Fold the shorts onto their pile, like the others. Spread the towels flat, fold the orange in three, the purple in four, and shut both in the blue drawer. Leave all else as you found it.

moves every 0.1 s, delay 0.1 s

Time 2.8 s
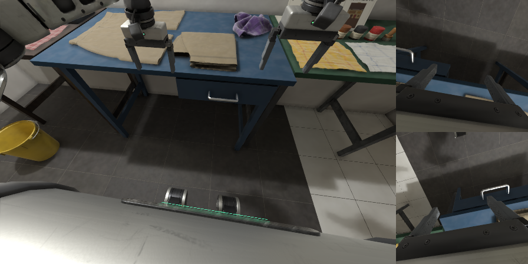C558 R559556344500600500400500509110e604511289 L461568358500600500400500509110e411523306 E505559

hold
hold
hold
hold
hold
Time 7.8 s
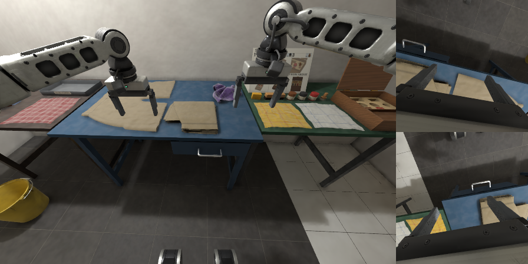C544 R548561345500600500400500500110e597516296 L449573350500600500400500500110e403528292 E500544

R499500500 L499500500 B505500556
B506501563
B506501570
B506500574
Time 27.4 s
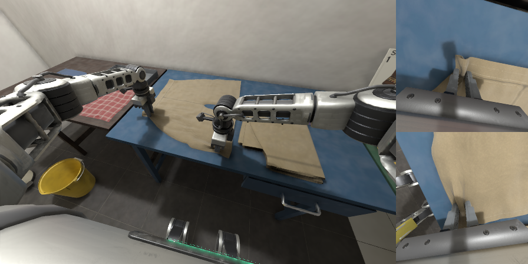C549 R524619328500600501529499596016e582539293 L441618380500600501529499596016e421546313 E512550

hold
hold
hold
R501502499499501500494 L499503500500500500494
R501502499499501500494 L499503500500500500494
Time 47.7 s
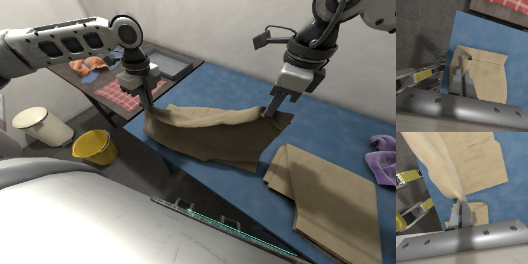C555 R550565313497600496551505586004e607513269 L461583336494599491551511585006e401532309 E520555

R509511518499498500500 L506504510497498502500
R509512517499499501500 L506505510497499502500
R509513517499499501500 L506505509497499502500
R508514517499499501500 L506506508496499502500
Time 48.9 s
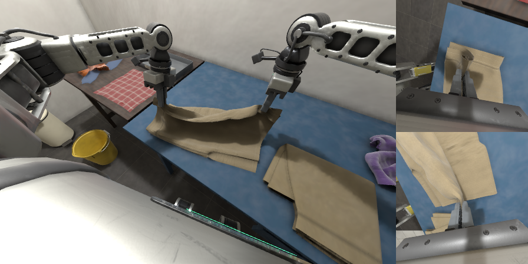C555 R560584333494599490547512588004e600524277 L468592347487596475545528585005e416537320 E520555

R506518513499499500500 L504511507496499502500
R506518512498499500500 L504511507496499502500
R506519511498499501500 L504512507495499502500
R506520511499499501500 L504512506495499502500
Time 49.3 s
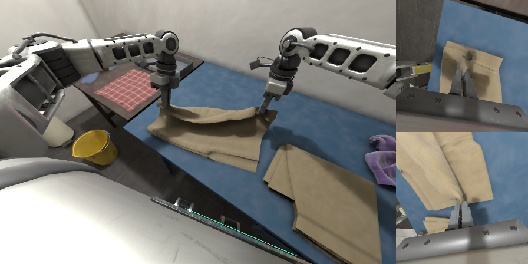C555 R563593340493599487544515588004e593531281 L470597351484593468542536583005e425540323 E520555

R505521511499499501500 L504513506496499503500
R505521510498499501500 L503514506496499503500e518504505
R504522510498499501500 L503515506495499502500e519504505
R504522509498499500500 L503515506495499502500
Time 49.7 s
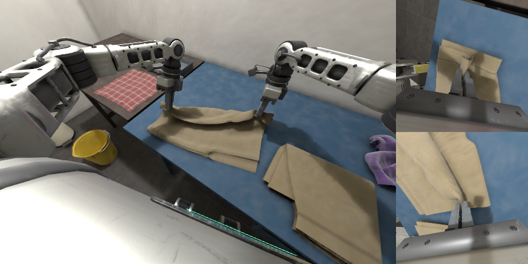C555 R565602344492598484543518588004e586537285 L472604353481590461539543581005e432542325 E520555

R504520507499499500500 L503515505496499503500
R503517506499499500500 L502513504497499503500
R502513505 L501510503498499502500
R501510503499499500500 L500507502498500501500
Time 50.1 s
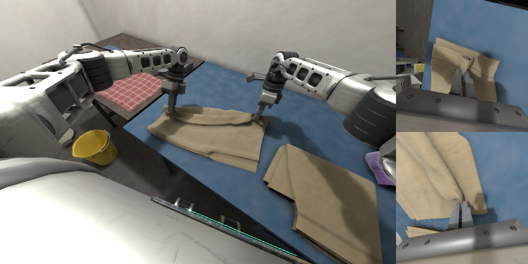C555 R566610347491598481542520589004e576542287 L473609355479587456537549579005e440545326 E520555

L501503501
hold
hold
hold
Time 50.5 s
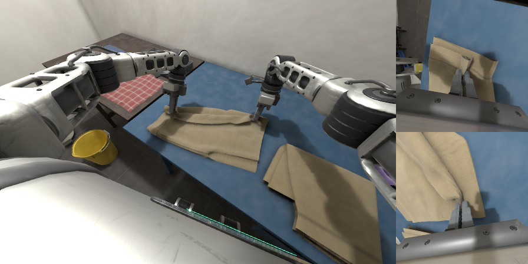C555 R567612348491598481541521589004e573542288 L473611356478586455536550578005e441545326 E520555

hold
R500500499 L499500499
R500500497
R501500494 L499500497
R501500491 L499500496
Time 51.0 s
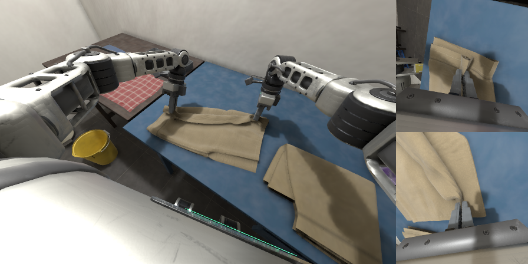C555 R567612347492598481541521589004e577542287 L473610355478586455536550578005e440545326 E520555

R500500489 L499500496
R500500490 L499500496
R500500492 L499500496
R500500495
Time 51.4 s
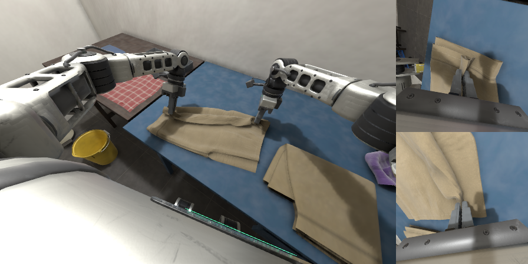C555 R567612343491598481541521589004e585541284 L473610354478586455536550578005e438546326 E520555

hold
R500500499
hold
hold
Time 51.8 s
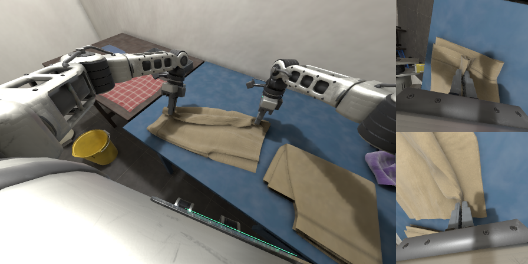C555 R567612342491598481541521589004e586541284 L472610353478586455536550578005e438546326 E520555

R500501500500500500511 L500500500500500500510
hold
hold
hold
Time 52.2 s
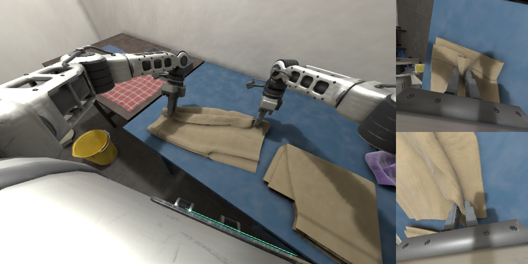C555 R567612342491598481541521589015e586541284 L472610353478587455536550578015e438546326 E520555

hold
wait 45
R500500500500500500515 L500500500500500500515
hold
hold
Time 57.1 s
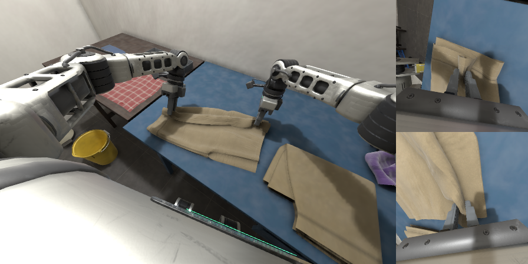C555 R567612342491598481541521589030e586541284 L472610353478586455536550578023e438546326 E520555

hold
R500500500500500500515 L500500500500500500515
hold
hold
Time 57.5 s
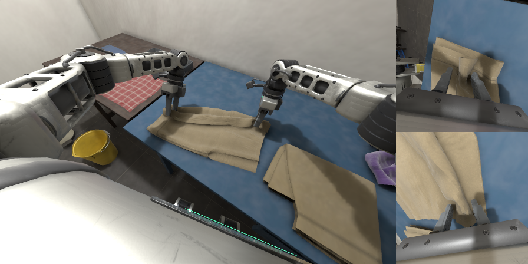C555 R567612342491598481541521589045e586541284 L472610353478586455536550578045e438546326 E520555

hold
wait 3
L500501500502500499500
R500500500501500500504 L500501500504500498503
R500501500503500499500 L500502500507499497500
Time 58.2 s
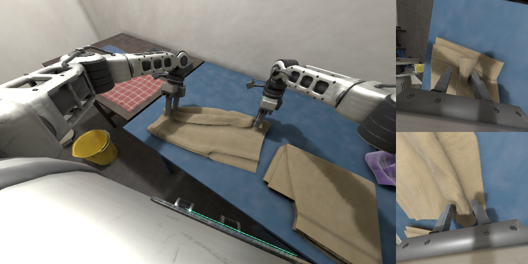C555 R567612342491598481541521589045e586541284 L472611353479588456537548579047e436545325 E520555

R500501500504499498500 L500502500510499496503
R500501500505499497500 L500502500513499495500
R499501501507499497505 L500502501514499495500
R500501501507499497500 L501502502514499494500
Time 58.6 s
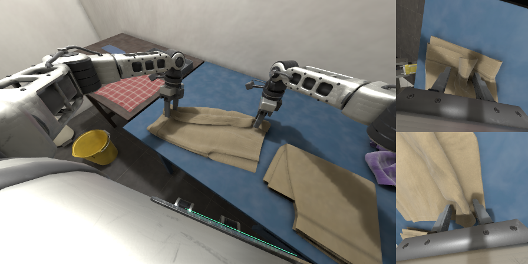C555 R567613342495599488541513590054e591540282 L472612353485595471538533586051e426544323 E520555

R500501501507499497500 L501502502514499494505
R500501502508498497500 L501502502514499494500
R500501502509498496505e510492495 L501502502515499493500e478495490
R501500503510498496500 L502501503516498492500
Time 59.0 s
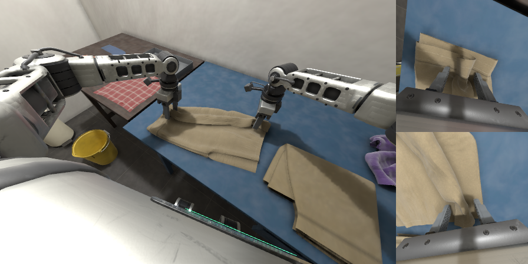C555 R567613343499600498539502592054e594539280 L473612354493599489539513591056e419544319 E520555

R501499503511498495500 L501500504516498492504
R501500503511498496500 L501501504515498493500
R500500503510498496500 L501500503513498494500
R501500503507499497500 L502500503509499495500
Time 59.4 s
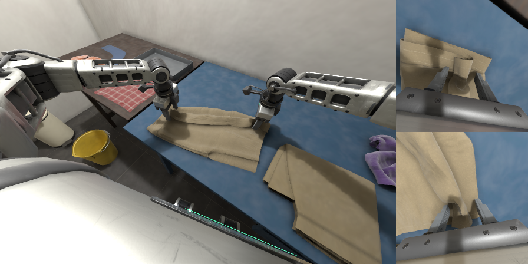C555 R567613344505599514536485592059e599536278 L473613356504599513536487592060e410543314 E520555

R501500504504500499500 L502500504505500497500
R503500508503500500500 L503500507502500499500
R504500511 L504500510502500500500
R505500514501500500500 L505500513
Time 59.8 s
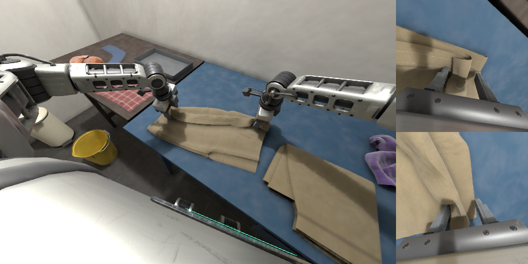C555 R568613347508597522535477591059e599536277 L475613358508597522535476591060e408543313 E520555

R506500516 L506500515501500499500
R508499518501500499500 L507499518501500499500
R508499519 L507499519
R508499519501500500500 L508499519501500500500
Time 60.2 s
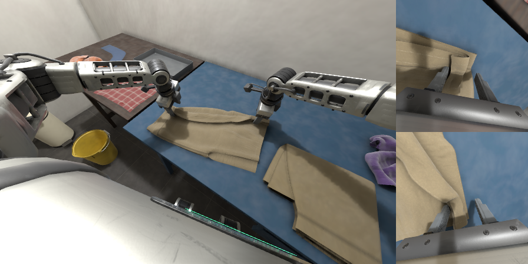C555 R571613354509597523534475591059e595537280 L477613365509597524534475590060e413544316 E520555

R507499518501500500500 L507499518
R507499516502500499500 L507499516501500500500
R506499515 L506499515
R505498513502500499500 L505497514
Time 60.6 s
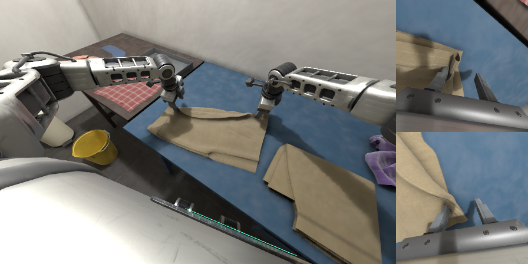C555 R574612361509596525534474590059e590539282 L480612373509596525535474590060e418545319 E520555

R504495512 L504495512
R504491511502500499500 L504492511
R504488510502500499500 L504490511
R503488509502500498500 L504489510
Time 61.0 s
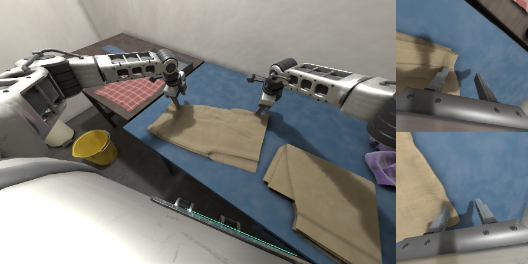C555 R576610366510596527534471590059e587538284 L482610378509596525535474590060e422544321 E520555

R503489507 L503489508
R502491505501500499500 L502492505
R502493504 L501494504
R501497502501500500500
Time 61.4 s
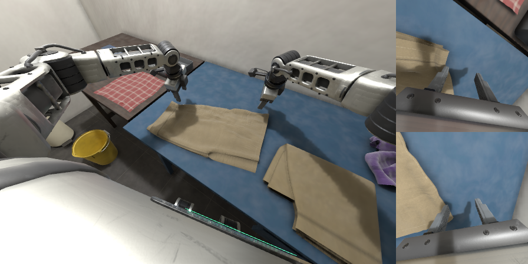C555 R577606369512595528534469589059e586537285 L483606381509596525535474590060e423543322 E520555

R500499500
hold
hold
R496499495499502501500 L502499500500502501500
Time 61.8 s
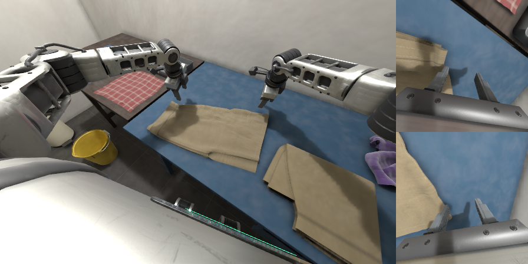C555 R577605369512595529534468589059e586536285 L483605381509596525534473590060e423543322 E520555

R490497489499505502500 L504498500500504502500
R484495481498507503500 L506497500499507502500
R479494476498509504500 L507496500498510503500e509494505
R474493471497512505500 L509495500498512504500
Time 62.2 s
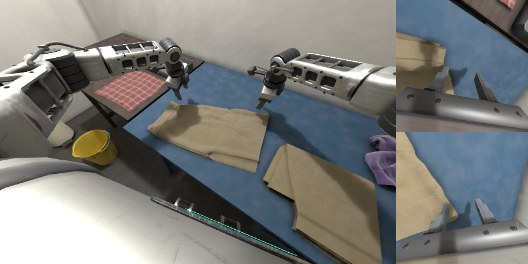C555 R573604365511596527540471587059e589534283 L485604381509597524540475588060e425543322 E520555

R471493468496514506500 L512494499498514504500
R470493468496514506500 L512495498497514505500
R471493470496514505500 L512495498498514504500
R472494471496515505500 L512496497498514504500
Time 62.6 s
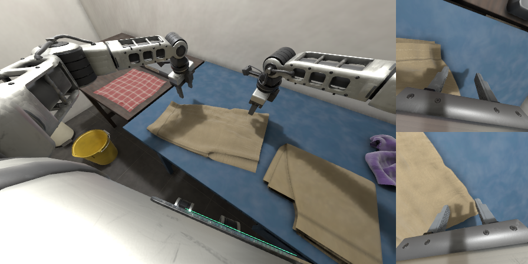C555 R559600350508598520560479577059e595530281 L490602381506598518560482578060e432540325 E520555

R473495473497515505500 L513496497498515504500
R475496475497515505500e500494501 L514497496498515504500
R476497476497515504500 L513498496498515503497
R476498478497515503500 L512499495497515503500
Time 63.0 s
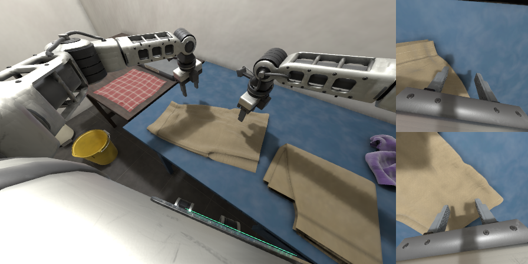C555 R549598340505599515575486565059e595528280 L495600380504599514575487565060e437539327 E520555

R477499480497515503500 L513499494497515503500
R479500482497515503500 L514499493498515502500
R480501483497515503500 L513500493498515502500
R480501485497515503500 L513500493498515502500
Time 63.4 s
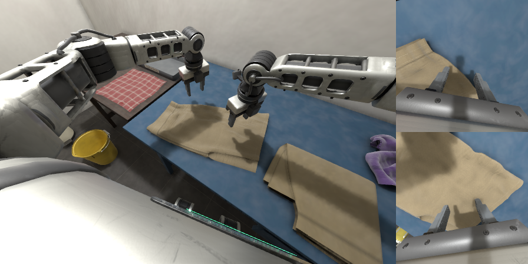C555 R540597331504599510588492547059e593528282 L501600377503599510588493546057e442539328 E520555

R481501486497516503500 L515501492498515502500
R481502486497516502500 L515501492498515502500
R482503487498516501497 L515501491497516502500
R482504488498515501497 L516501491497516502500e515497500
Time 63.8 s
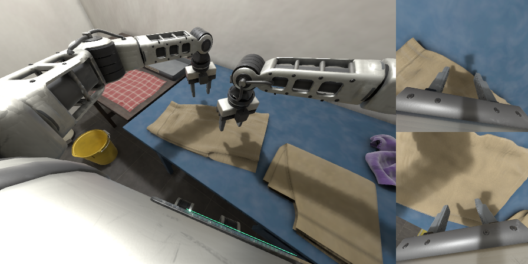C555 R530598324502600505597497522059e589529284 L508600373502600505597497522057e449539328 E520555

R483504489498515502500 L516502490498515501500e514496501
R484504490498516502500 L517502489498515501500e512499499
R484504491498516501500 L518503489498516501500
R484505492498516500500 L518503488499516501500
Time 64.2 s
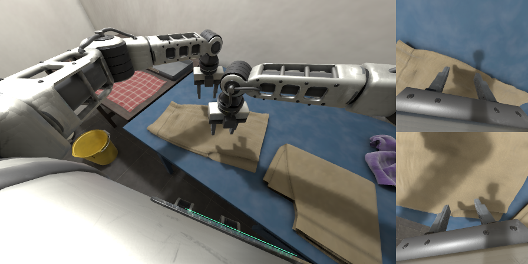C555 R523600319500600502600500499056e585531285 L515601369500600502600500499057e456539328 E520555

R485506493498516500500 L519503487499516500500
R486507494499516500500 L520504486499516500500
R486509495500517500500 L523506484500516500500
R486513496500517500500 L525512481500517500500
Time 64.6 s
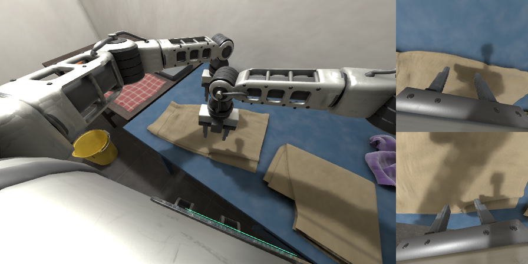C555 R517602317500600500598500478056e581533287 L522602364500600500597500478057e460540328 E520555

R488518498500516500500 L525518480500516500500
R492522499500510501500 L516523486500510500500
R497524499 L507524494
R500521500 L501521500
